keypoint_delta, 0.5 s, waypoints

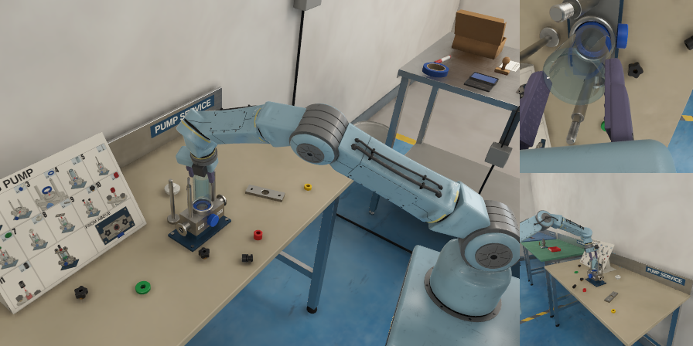R -97 765 1008, 11 96 27, 93 0 -37, 48. Base. Camera 1752, 3 59 80, 100 -5 0

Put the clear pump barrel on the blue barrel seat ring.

R498516499510500499493500506
